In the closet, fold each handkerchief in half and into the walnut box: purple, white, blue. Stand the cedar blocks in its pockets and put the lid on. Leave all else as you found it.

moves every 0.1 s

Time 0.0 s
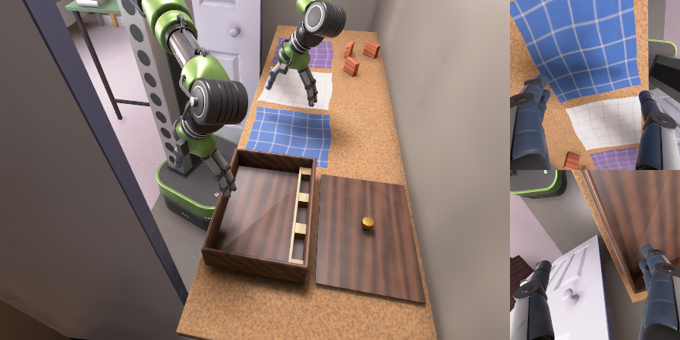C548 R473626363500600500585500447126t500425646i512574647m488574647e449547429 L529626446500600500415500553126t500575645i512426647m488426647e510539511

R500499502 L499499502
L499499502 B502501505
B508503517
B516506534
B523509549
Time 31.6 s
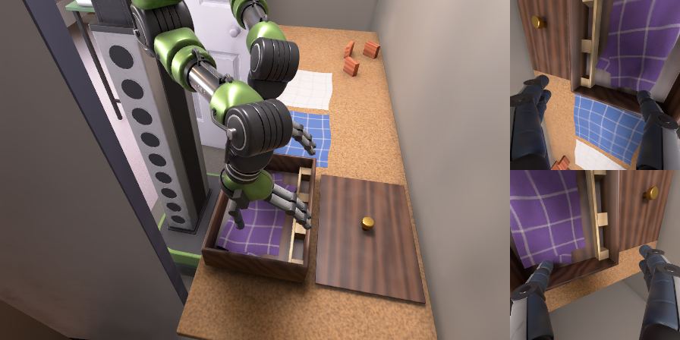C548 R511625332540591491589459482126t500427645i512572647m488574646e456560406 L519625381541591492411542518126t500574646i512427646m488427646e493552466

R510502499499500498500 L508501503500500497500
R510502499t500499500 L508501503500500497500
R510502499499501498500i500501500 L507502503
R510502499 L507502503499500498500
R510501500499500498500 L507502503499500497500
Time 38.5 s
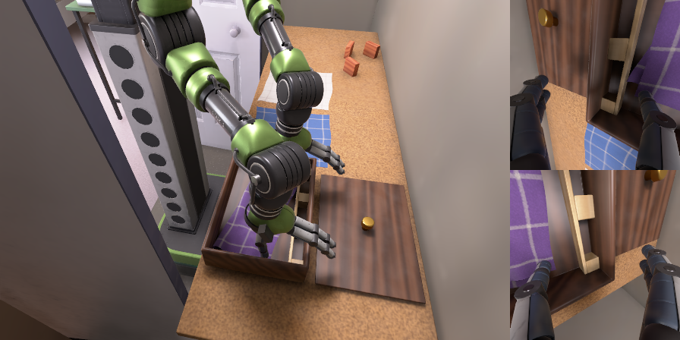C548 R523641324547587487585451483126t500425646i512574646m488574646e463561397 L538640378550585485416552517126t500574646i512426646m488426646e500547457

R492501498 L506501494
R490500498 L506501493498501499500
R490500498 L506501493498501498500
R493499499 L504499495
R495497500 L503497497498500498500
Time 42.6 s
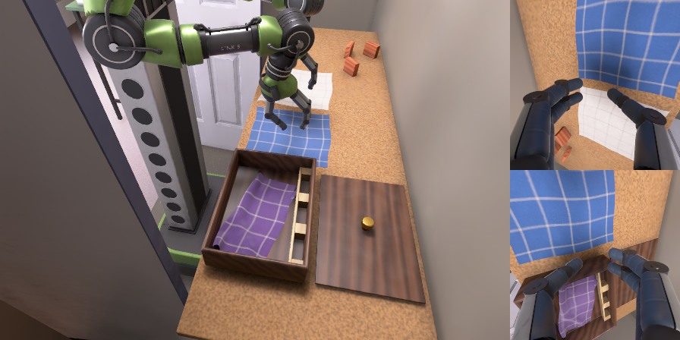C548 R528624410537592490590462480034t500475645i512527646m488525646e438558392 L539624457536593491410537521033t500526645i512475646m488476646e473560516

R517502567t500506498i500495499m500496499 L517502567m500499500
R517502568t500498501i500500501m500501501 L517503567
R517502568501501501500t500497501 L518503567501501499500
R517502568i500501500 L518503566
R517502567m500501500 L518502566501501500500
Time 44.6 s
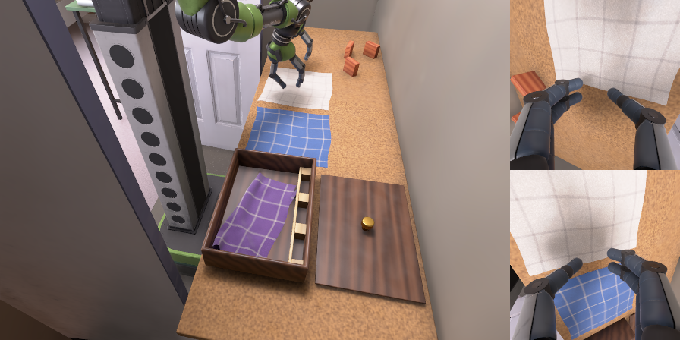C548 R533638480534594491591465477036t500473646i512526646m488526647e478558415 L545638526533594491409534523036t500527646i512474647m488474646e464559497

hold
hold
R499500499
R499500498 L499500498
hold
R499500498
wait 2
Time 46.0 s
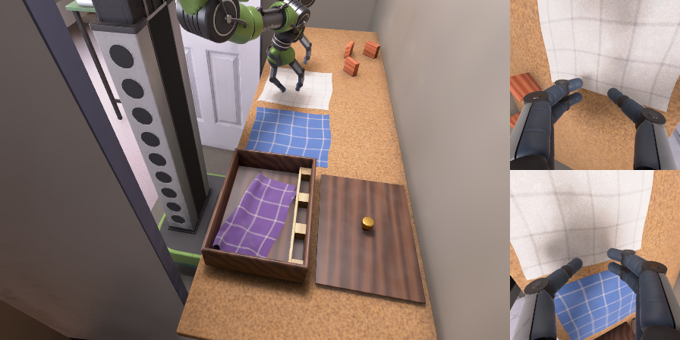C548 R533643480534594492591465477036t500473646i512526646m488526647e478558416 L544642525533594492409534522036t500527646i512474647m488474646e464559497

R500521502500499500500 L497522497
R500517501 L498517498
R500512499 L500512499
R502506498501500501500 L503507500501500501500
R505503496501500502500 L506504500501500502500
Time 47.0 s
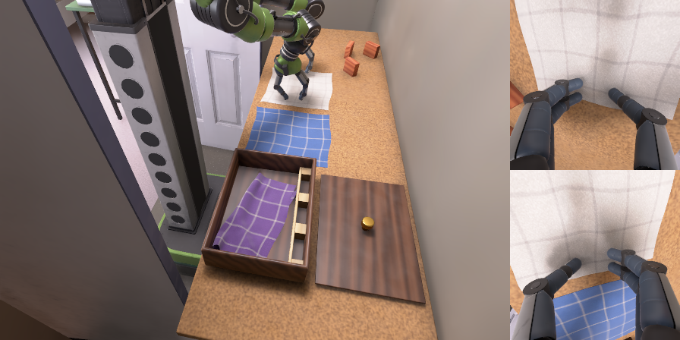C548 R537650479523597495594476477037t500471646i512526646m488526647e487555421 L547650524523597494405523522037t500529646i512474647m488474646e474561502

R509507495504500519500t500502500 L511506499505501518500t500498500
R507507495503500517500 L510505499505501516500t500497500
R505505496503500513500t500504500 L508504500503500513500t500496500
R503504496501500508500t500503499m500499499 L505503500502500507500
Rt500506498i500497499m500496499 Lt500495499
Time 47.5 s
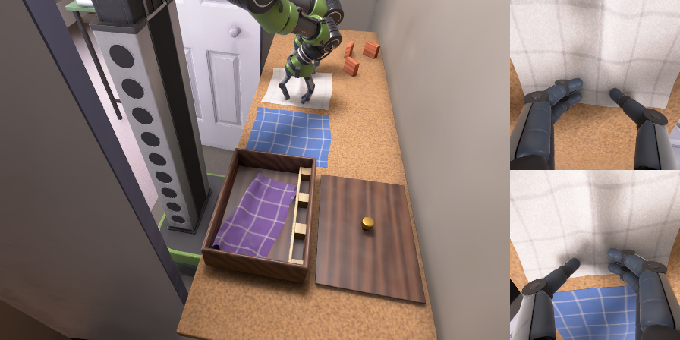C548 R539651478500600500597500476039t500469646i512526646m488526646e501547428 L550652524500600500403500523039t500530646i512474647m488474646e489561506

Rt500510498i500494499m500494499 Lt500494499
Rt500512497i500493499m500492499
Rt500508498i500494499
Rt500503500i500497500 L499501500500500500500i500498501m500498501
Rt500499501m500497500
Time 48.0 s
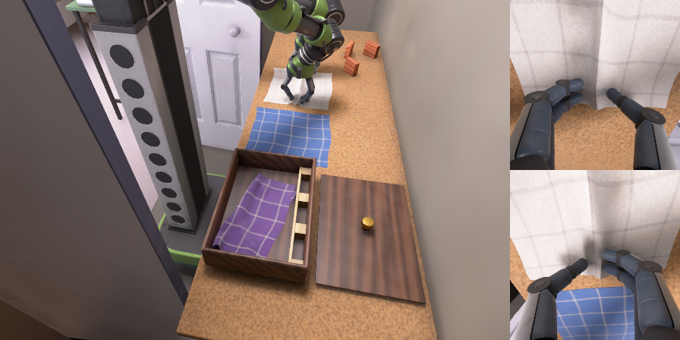C548 R540652478500600500597500477021t500481643i512518645m488520645e502546429 L550652524500600500403500523032t500525645i512475646m488476646e489561506

Ri500500501 Lt500499500i500497501m500497501
Rt500498501i500501501
Rt500498501m500499501 Li500498501m500498501
Rt500502500i500498500m500496500 Lt500496501i500504501m500503501
R496501500t500508497i500494498m500492498 L498501501
R495502500t500512496i500491497m500488497 L496501501t500495500i500505500m500504500
R494502500t500510497i500492498 L495502502t500493499i500506499m500506499
R494501500t500507498i500494499m500492498 L494502501t500493499i500504499
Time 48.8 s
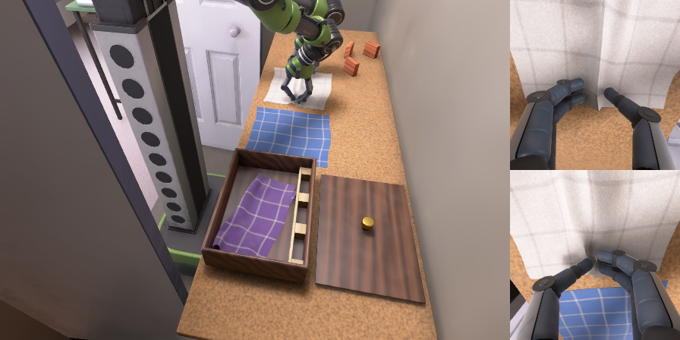C548 R539652478500600500597500477003t500490641i512511643m488511644e501547429 L550652524500600500403500523026t500521646i512476647m488479647e489561506

R495500501t500505499i500495499m500494499 L493502501t500494500i500502500m500505500
R494500500t500504499i500495499m500494499 L492502501t500495500m500504500
R494500500t500504499i500494499 L492502501t500495500i500502499m500504500
R494500500t500505498i500494498m500493498 L492502501t500495500i500502499m500505500
R494500500i500494498 L492502501t500495500i500502499
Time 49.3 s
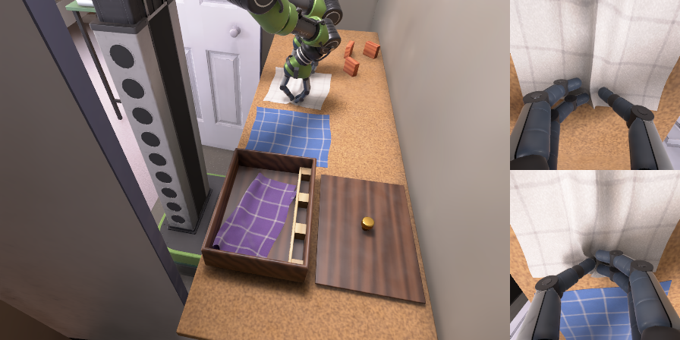C548 R537652478500600500597500477000t500492641i512509644m488509644e499548428 L549652524501600499403501523016t500512646i512472647m488485646e487561505

R494500500t500506498i500493498 L493502501t500495500i500502499m500505500
R494500500 L493502501t500495500i500501500m500505500
R495500500 L494502501t500495500m500501500
Rt500506498m500493498 L494502501t500495500
Lt500495500
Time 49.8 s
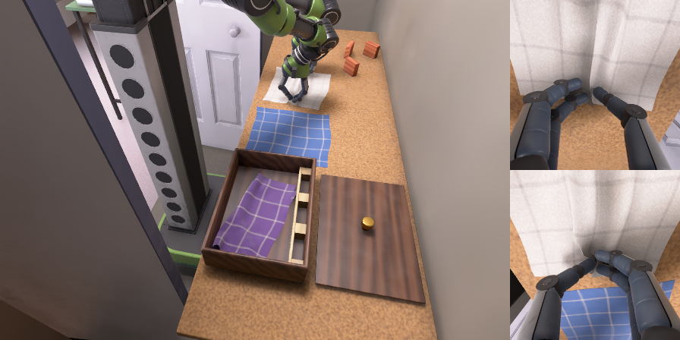C548 R536652478500600500597500477000t500492642i512509645m488508644e498549427 L547651524501600500403501523010t500505646i512473647m488484647e486561505

Rt500507498 Lt500495498i500506499m500508498
Rt500507497i500492497 Lt500491494i500511497m500514496
Rm500492497 Lt500488492i500513496m500517494
R498501499t500507497
hold
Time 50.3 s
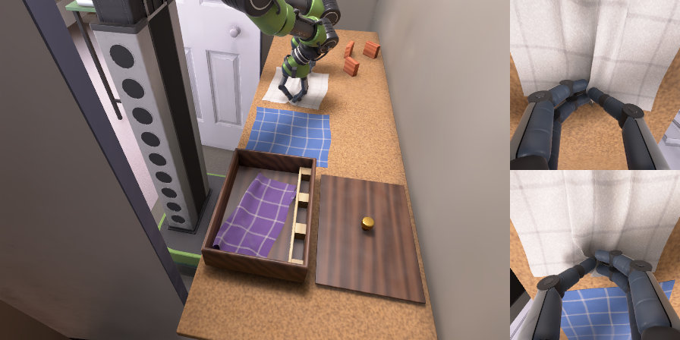C548 R536652479500600500597500477000t500492642i512509645m488508645e498549427 L547652525501600500403501523000t500498642i512482644m488487646e486561505

Li500505499
hold
R498499499500500498500 L497499500500500498500
R497495499499500495500 L496495500499500496500
R497489499498500490500 L496488500498500491500
R496482499497500487500i500492497 L497482500497500487500
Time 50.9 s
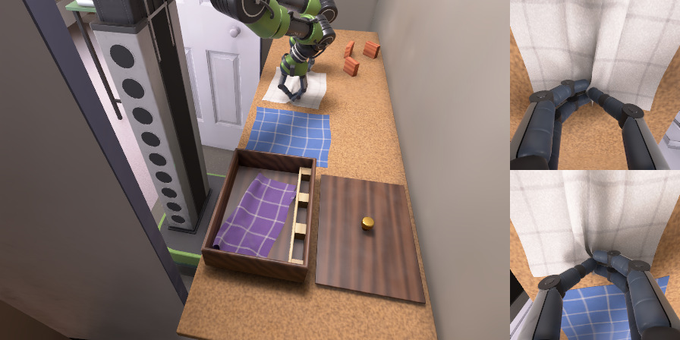C548 R536650479507600498597493477000t500495641i512505643m488504643e494551425 L547650525507600499403507523000t500498642i512484644m488488646e482561504

R497481499497500486500t500506498i500494498m500494498 L497481500497500486500t500492496
R498483500498500488500 L497483500497500489500t500492496i500503499
R499489500t500505498i500495499 L498489500498500493500
Rm500495498 Lm500513495
R500498499499500499500t500506497
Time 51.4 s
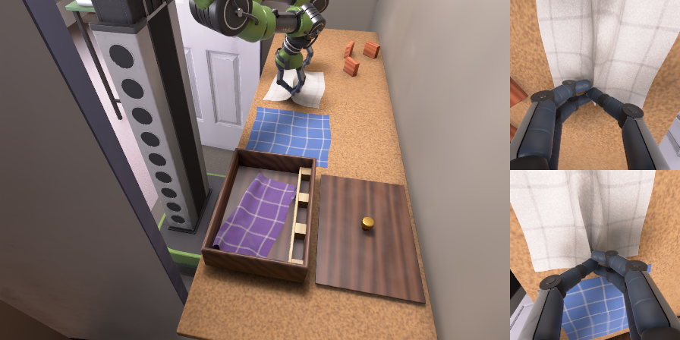C548 R535645478519598496595481477000t500496641i512503644m488503644e485556419 L546645525519598495405520523000t500498642i512485644m488488646e473560502

Ri500495498m500494498
R499500500
Ri500495498 L499499499
hold
Rt500497504i500500503m500500503
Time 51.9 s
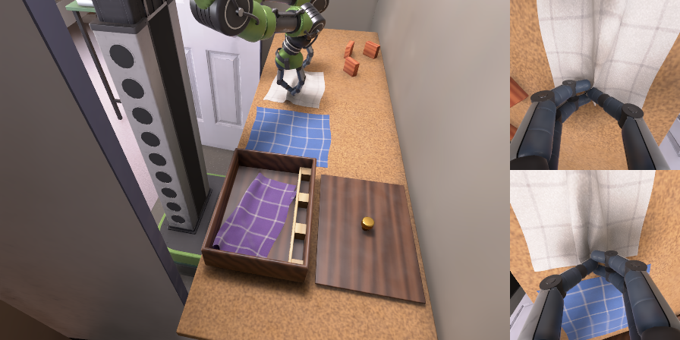C548 R535645479519598495595480477000t500496642i512503644m488503644e485556420 L546645525519598495405520523000t500498642i512485644m488488646e473560502

Ri500501502m500501502
R501499499t500489503i500511502m500511502
R506497497500499499500t500482501i500519500m500519500
R514495495
R524493492500499497500t500491500
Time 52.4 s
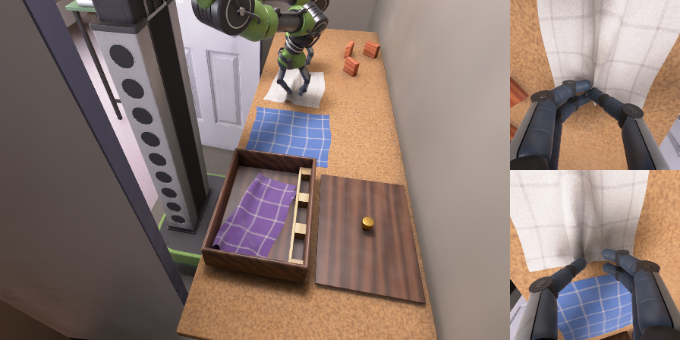C548 R538644478520598495595479478025t500478646i512520646m488520646e486555420 L546645525519598495405520523000t500498642i512485644m488488646e473560502

R532491490499499497500
R537490489499498496500
R539490489499498496500
R536493490499498496500
R530498491499499496500
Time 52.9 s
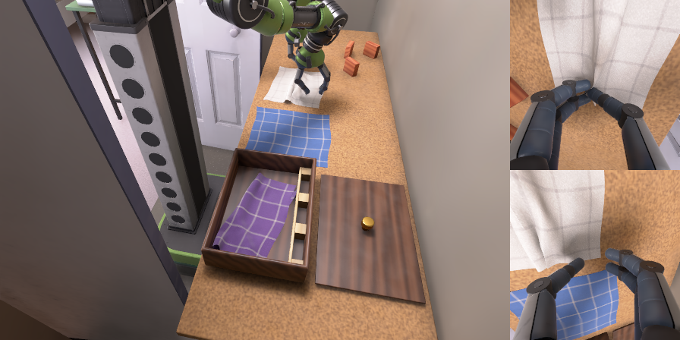C548 R554641474525597495595474481029t500476646i512523646m488523646e493553422 L546645525519598495405520523000t500498642i512485644m488488646e473560502

R520508494
R510517496
R503522498
R500522499
R499518500
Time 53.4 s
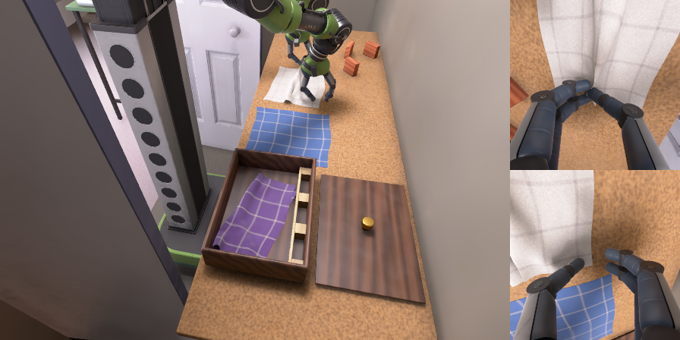C548 R558648473527596494594473481029t500476646i512523646m488523646e499549425 L546645525519598495405520523000t500498642i512485644m488488646e473560502

R500512499
R503507498500499499500
R508503497500499498500
R514503495500500496500
R519503494499500495500
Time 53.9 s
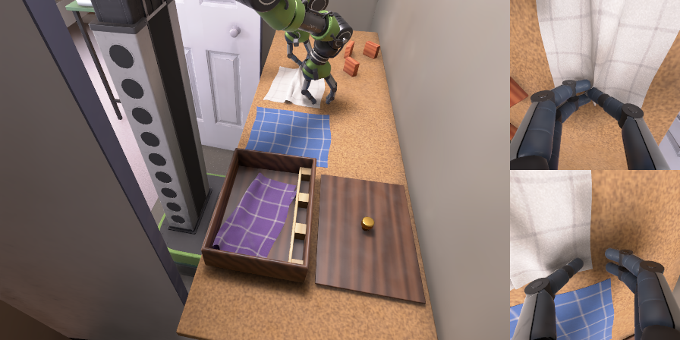C548 R561650472528596495594471481032t500474645i512523646m488523646e503546427 L546645525519598495405520523000t500498642i512485644m488488646e473560502

R520502493499500495500
R520500493499500496500t500503500
R516493494
R511486496500500499500
R504477498500500502500
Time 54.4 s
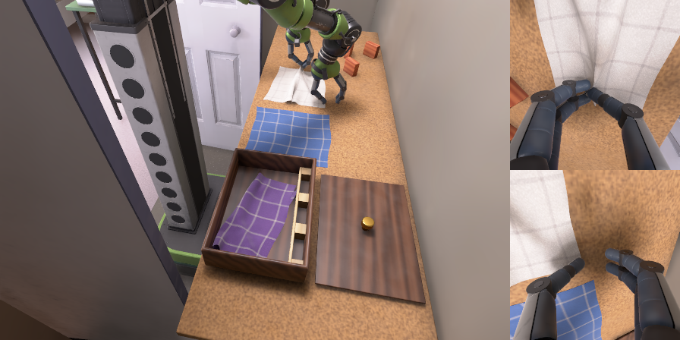C548 R568647471531595494593468482029t500477645i512523646m488523646e506545428 L547645525519598495405520523000t500498642i512485644m488488646e473560502

R500473498500500503500
R499475499501500503500t500499500
R499481499501500503500
R500489499
R500494499
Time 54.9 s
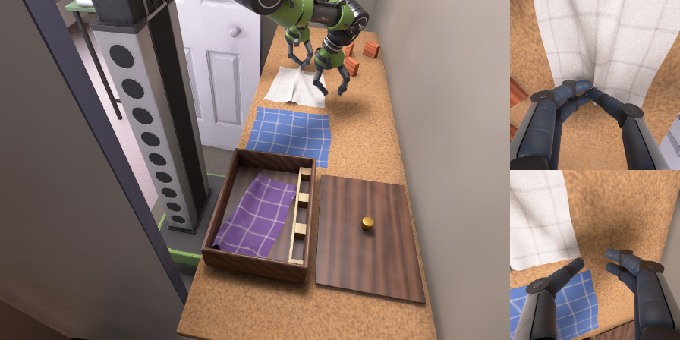C548 R568639470527596495594473482030t500476645i512523646m488523646e503547425 L546645525519598495405520523000t500498642i512485644m488488646e473560502

hold
hold
hold
R489500502t500497500i500503500m500503500
R479500504
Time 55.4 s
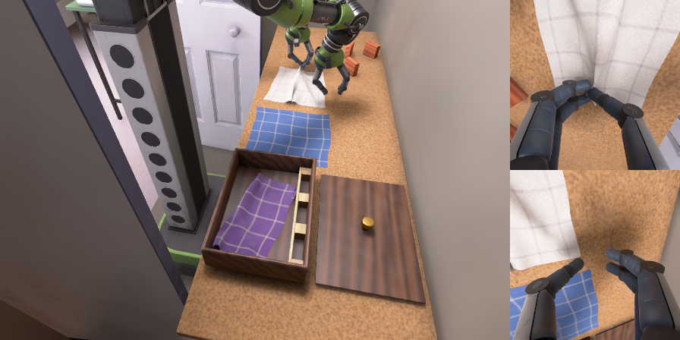C548 R567639471527596495594473481033t500474645i512524646m488524646e503547425 L546645525519598495405520523000t500498642i512485644m488488646e473560502

R464501508m500503500
R454501511
R446501512
R444500513
R443500513
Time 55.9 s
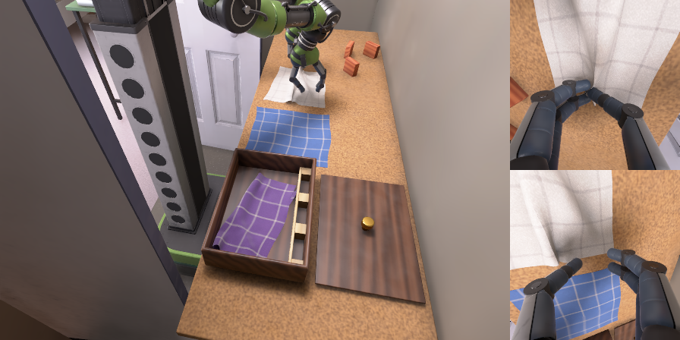C548 R547639476527596495594472481036t500473645i512526646m488526646e489554420 L546645525519598495405520523000t500498642i512485644m488488646e473560502

R443501513
R443502512
R445502512
R454506510
R465511508
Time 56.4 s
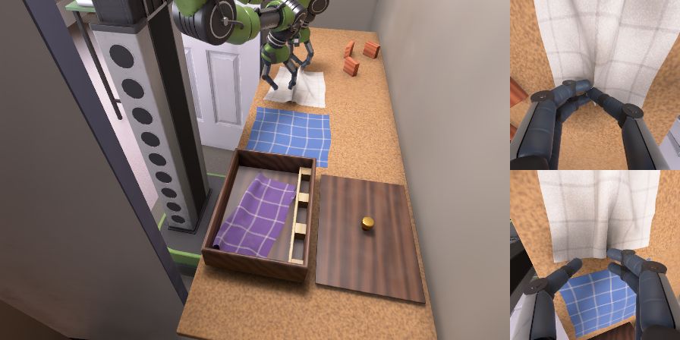C548 R525641481527596495594472482036t500473645i512526646m488526646e476558414 L546645525519598495405520523000t500498642i512485644m488488646e473560502

R480518504
R490523501
R497522500
R498518500
R498511500
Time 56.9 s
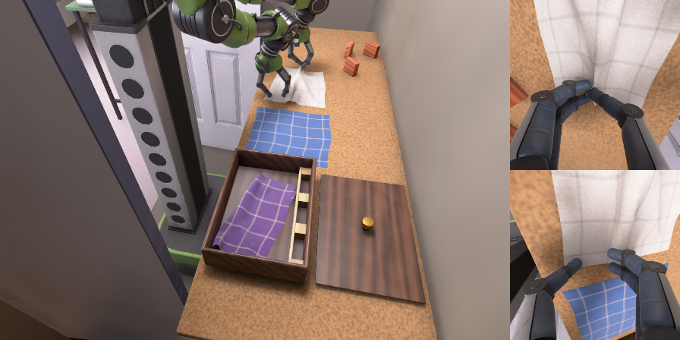C548 R521649482527596495594473481036t500473645i512526646m488526646e476558416 L546645525519598495405520523000t500498642i512485644m488488646e473560502

R495507500
R491503501
R487502502
R485501503
R484498503t500495502
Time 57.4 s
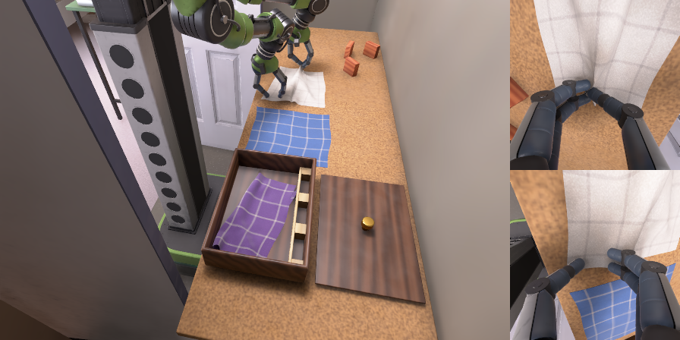C548 R518650483527596495594473481032t500477644i512526646m488526646e475558416 L546645525519598495405520523000t500498642i512485644m488488646e473560502

R487491502t500494502
R491483501t500494502
R498477499
R504476498500501499500t500500499
R515480496499501498500t500502499
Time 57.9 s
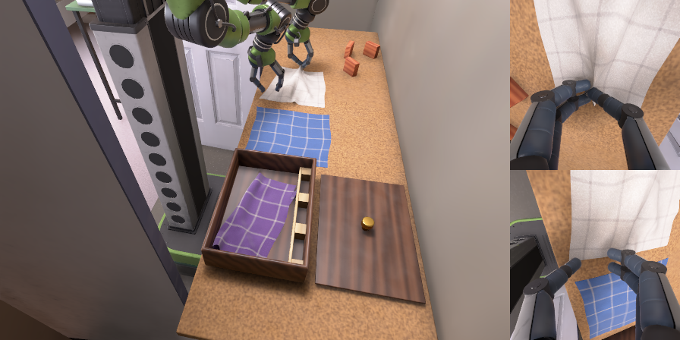C548 R516643483527596495594472481037t500471646i512526646m488526646e473559413 L546645525519598495405520523000t500498642i512485644m488488646e473560502

R525485493499502497500
R533489492499502496500
R536491491499502496500
R532493492499502496500
R524495493499502497500
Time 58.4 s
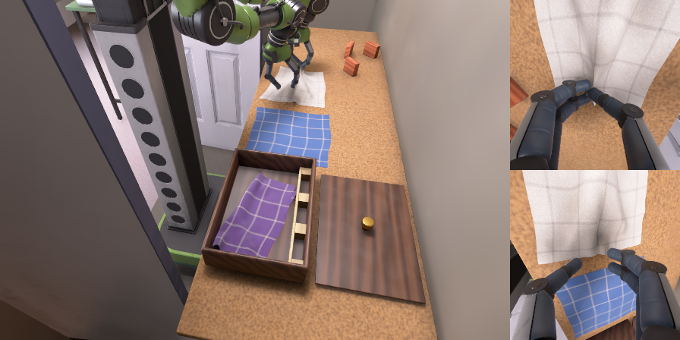C548 R530639480532595493592468479036t500473645i512526646m488526646e476559414 L546645525519598495405520523000t500498642i512485644m488488646e473560502

R514497496
R507498498
R502499499500500499500
hold
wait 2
R498503500
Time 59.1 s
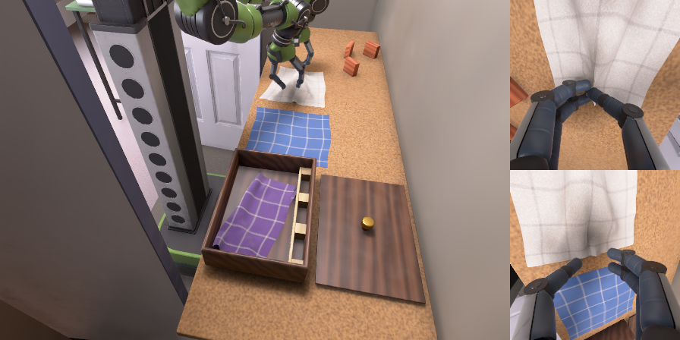C548 R533638479533594492592466478036t500473645i512526646m488526646e477558415 L546645525519598495405520523000t500498642i512485644m488488646e473560502

R497508501
R496514503
R496519504
R496522503
R497522502
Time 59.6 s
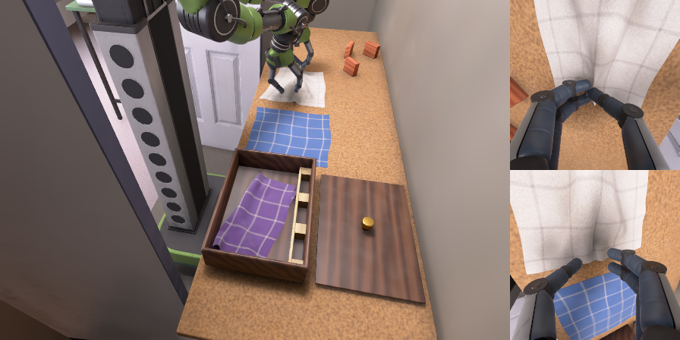C548 R532644480533594492592466478036t500473645i512526646m488526646e479558417 L546645525519598495405520523000t500498642i512485644m488488646e473560502

R498517501
R499512500
R502507498500500501500
R505504496501500502500
R508503494501500503500
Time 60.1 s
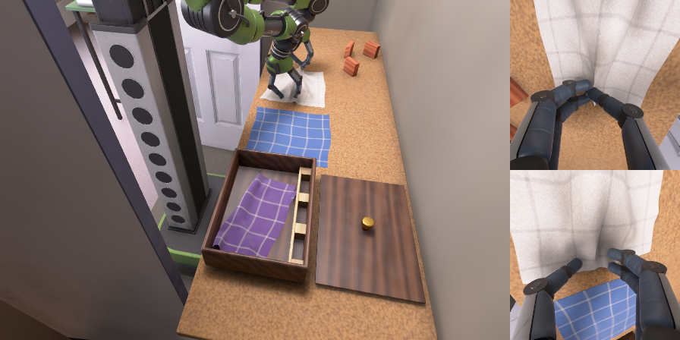C548 R532649481532594493592467478036t500473645i512526646m488526646e481557419 L546645525519598495405520523000t500498642i512485644m488488646e473560502

R511503492501500505500
R511505492502500509500
R511506493503500513500
R510507494504500517500
R509507494504500518500
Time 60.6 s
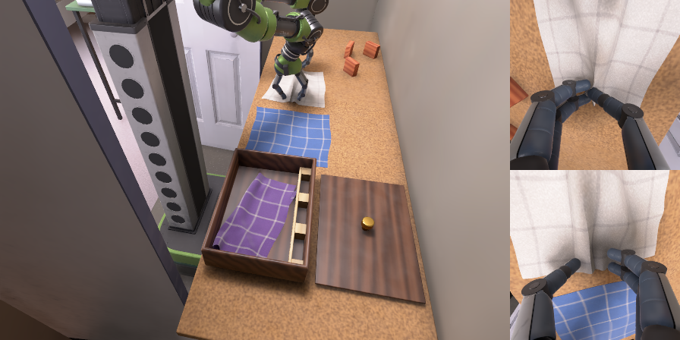C548 R535650479517598497596483477039t500470645i512526646m488526646e488554422 L546645525519598495405520523000t500498642i512485644m488488646e473560502

R507507495503500516500t500504500
R505506495502500512500t500506500
R503504496501500507500
Rt500508500
Rt500505500i500499500m500499500
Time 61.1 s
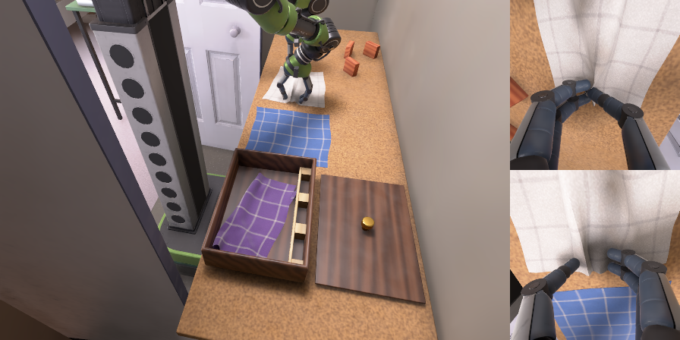C548 R537651479499600501597501477039t500470646i512526646m488526646e500548428 L546645525519598495405520523000t500498642i512485644m488488646e473560502

Rt500508498i500494499m500494499
Rt500513496i500490498m500490498
Rt500511496i500492498m500492498
Rt500505499i500496499m500495499
Rt500500501i500499500m500497500
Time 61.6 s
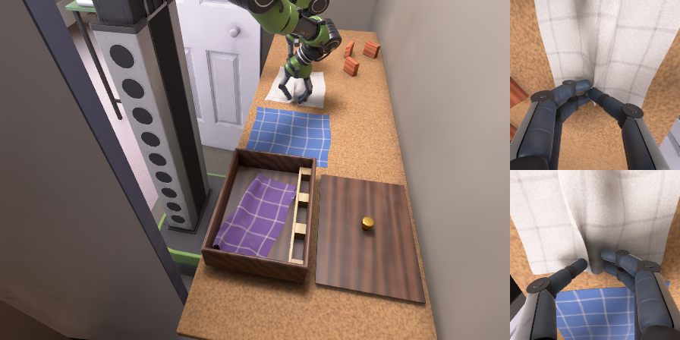C548 R538652478500600500597500477020t500481643i512517645m488519645e500548428 L547645525519598495405520523000t500498642i512485644m488488646e473560502

Rt500497502i500501501m500499501
hold
hold
hold
R497501499t500499501i500501501m500499501
R495500499t500502500i500498500m500497500
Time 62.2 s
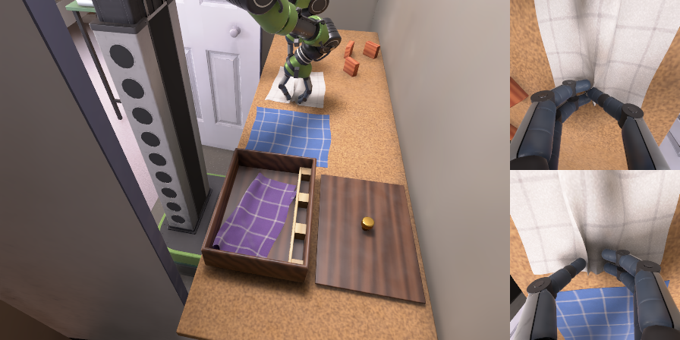C548 R538652478500600500597500477024t500478645i512518646m488520646e499548428 L546645525519598495405520523000t500498642i512485644m488488646e473560502

R494500500t500507498i500494499m500493499
R493500500t500513496i500489497m500488497
R493500500t500512496m500487497
R494500500t500509497i500492498m500490497
R495499500t500506498i500494498m500493498
